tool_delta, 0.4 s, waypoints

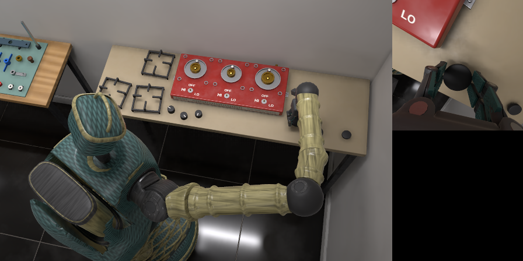R 323 1605 756, 0 100 0, 100 0 5, 58. Base. Camera 2482, -7 91 41, 100 8 0

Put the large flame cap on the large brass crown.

R553475442500500500494 B500500500
